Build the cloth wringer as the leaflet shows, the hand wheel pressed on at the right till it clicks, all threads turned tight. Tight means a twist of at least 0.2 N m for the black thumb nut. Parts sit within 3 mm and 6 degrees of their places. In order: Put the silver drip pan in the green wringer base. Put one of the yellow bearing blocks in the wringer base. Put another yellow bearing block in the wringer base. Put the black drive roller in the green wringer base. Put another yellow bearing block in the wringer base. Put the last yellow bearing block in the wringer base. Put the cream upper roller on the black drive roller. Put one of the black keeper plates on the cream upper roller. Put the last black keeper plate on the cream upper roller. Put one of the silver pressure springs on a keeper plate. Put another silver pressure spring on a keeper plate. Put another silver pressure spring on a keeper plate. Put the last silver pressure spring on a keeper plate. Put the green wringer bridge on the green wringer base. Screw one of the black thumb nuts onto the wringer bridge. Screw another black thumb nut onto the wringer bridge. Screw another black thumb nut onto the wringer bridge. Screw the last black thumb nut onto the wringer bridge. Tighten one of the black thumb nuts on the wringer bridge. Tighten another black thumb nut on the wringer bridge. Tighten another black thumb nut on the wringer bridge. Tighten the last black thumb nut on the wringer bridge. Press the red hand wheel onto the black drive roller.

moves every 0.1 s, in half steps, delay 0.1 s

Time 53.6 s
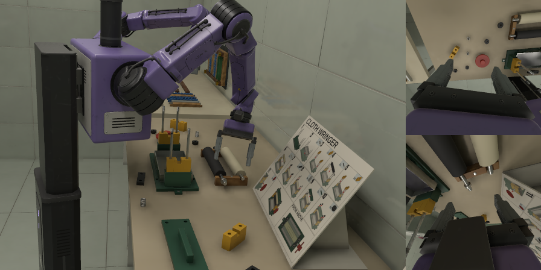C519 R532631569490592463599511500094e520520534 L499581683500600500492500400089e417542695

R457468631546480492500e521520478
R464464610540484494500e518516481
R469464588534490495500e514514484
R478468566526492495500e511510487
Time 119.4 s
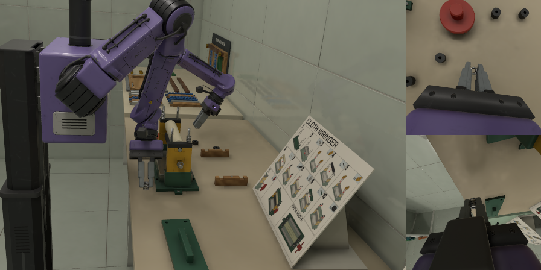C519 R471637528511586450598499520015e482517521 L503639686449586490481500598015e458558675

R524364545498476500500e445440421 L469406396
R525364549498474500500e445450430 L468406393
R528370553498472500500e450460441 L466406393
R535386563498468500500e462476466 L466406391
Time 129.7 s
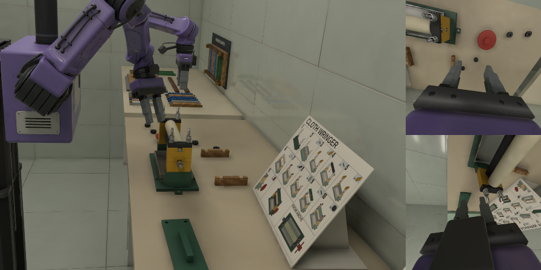C519 R473600557529589465579498561030e454509503 L488595654500600500480500598053e408529677

R538524383515516509503e509530359 L539620525500500498503
R537540385515516509500e506544364 L540620527
R537554387515516509503e502556370 L539622525
R537562387515516509500e496568373 L539622525
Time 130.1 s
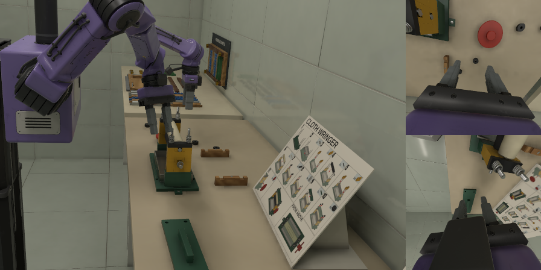C519 R479602537522593471585497553036e456513479 L495615658500600499480500598059e416537678

R538566389515516509503e489576375 L538618525
R538566389515516509500 L535608524
R538568389515516509504 L530592519
R535568388515516509500 L522568513
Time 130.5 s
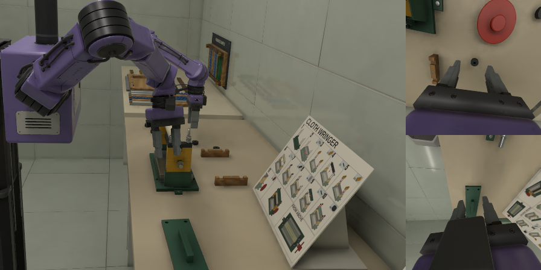C519 R486613519514597479590496544042e454526457 L501635662500600499480500598059e425545676

R535568388514514507500e449604397 L515544509
R537568387514514507500 L510522506
R537568387514516507500 L505510503
R537568387515516509500
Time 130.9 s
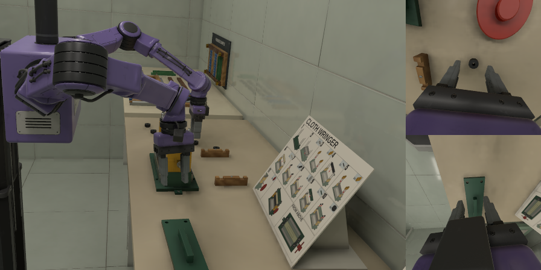C519 R492624501508599487593497536046e446542440 L504644664500600499481501598059e430550674

R536566390515516509500 L500502500
R534562398512514507500
R529554412512512505500
R522538432507508504500
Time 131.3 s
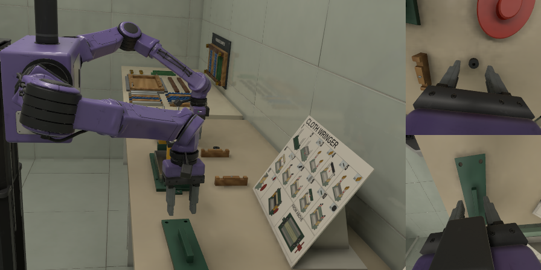C519 R498635483502600496596499528046e436558431 L504645664501600500481501598059e430550674

R515524453505506503500
R508512475
R503508489
hold
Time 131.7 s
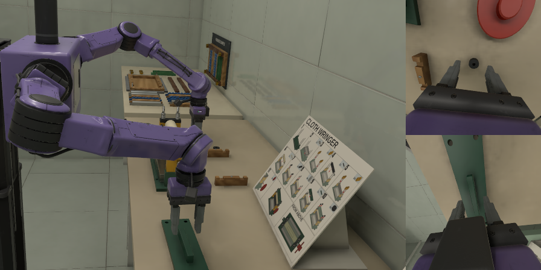C519 R501640473500600500597500524046e433564429 L504644664501600500480501598059e430550674

hold
hold
R502510500
R502520500
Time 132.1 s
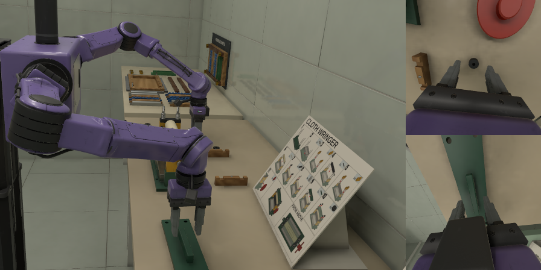C519 R501641473500600500597500523046e433564429 L504644664501600500480501598059e430550674

R502538500
R502550500
R500548500
R500536500
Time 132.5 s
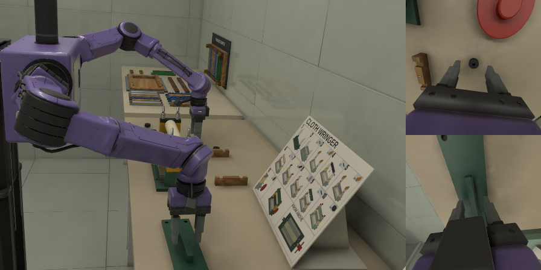C519 R501647473500600500597500523046e436561430 L504644664501600500480500598059e430550674

R500520500
hold
hold
R500500502500500500460
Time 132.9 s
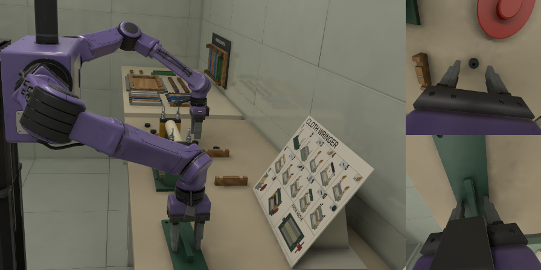C519 R501651473500600500597500523046e438559431 L504644664501600500480500598059e430550674

R500500502500500500460
R500498500500500500460
hold
hold
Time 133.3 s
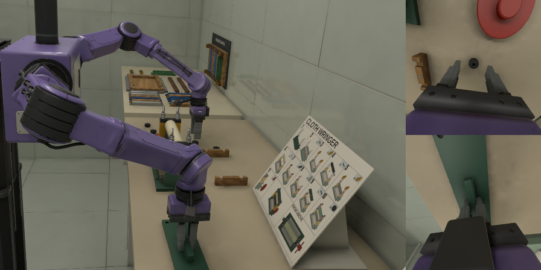C519 R501651473500600500597500523015e438559431 L504645664501600500480501598059e430550674

R500488500
R500474502
R499448511
R498426523e479514489
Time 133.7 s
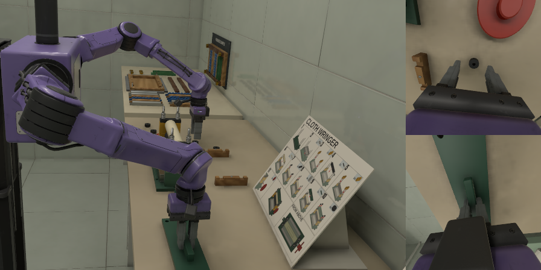C519 R502649473500600500597500523015e438560431 L504645664501600500480500598059e430550674

R493408547e491494496
R491400568500502500500 Le497504503
R489398585
R487398596
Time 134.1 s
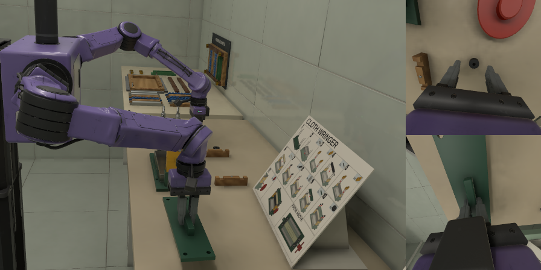C519 R501635481500600500597500523015e436559430 L504644664501600500480500598059e430550674

R485398601
R483396601 L498500500500502500500
R483396601
R485398603
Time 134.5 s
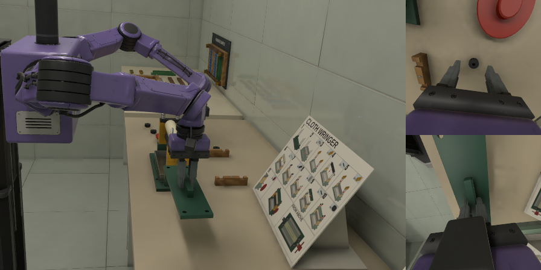C519 R498618497500600500597500522015e442546436 L504645664500600500481500598059e430551674

R485398603500502500500
R486398605
R483400603e520424569
R484404605 L500498500
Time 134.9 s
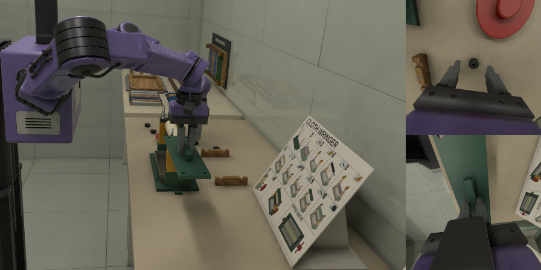C519 R496602514500600499598500521015e447531447 L504645664500600500481500598059e430551674

R482416608
R484432614
R483456620502502500500
R481478627e532464599
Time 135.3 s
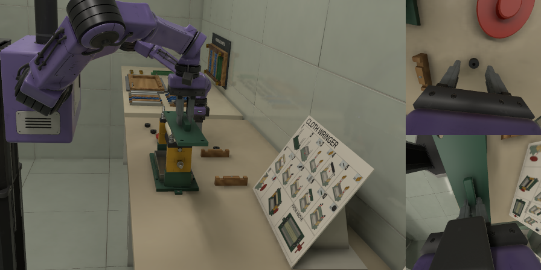C519 R494589532500600499598500521015e450519460 L504644664500600500481500598059e430551674

R480498633e536476607
R479512635e538484614
R479522637e535492619
R478526640e529498623
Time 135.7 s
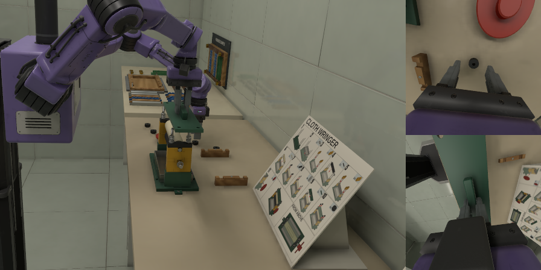C519 R491589551500600500598500520015e456514477 L504645664500600500481500598059e430551674

R478526640502502500500e526506625
R478524638e520514625
R481522627
R483520610
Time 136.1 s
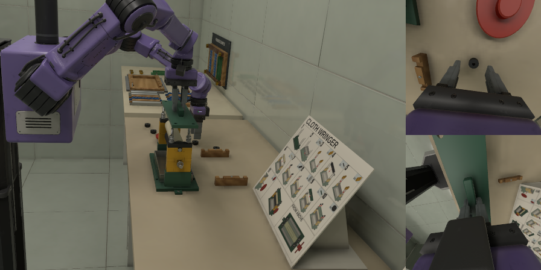C519 R488594576500600499598500519015e461514498 L504645664500600500481500598059e430551674

R486512584
R490506556
R495502530
hold
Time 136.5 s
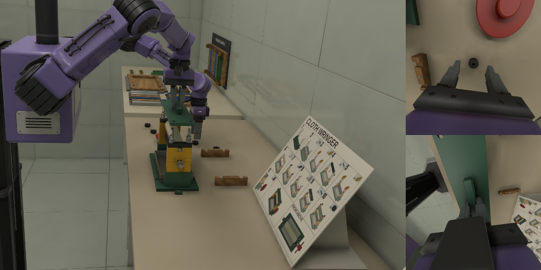C519 R486597590500600500598500519015e461517512 L504645665500600500481500598059e430551674

hold
hold
hold
R498496500
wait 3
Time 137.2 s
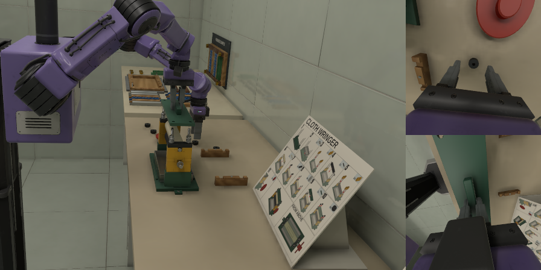C519 R486597591500600500598500519015e461518514 L504645664500600500481500598059e430551674

R498502499
R498508499
R496514499
R498516499500502500500
R498514499
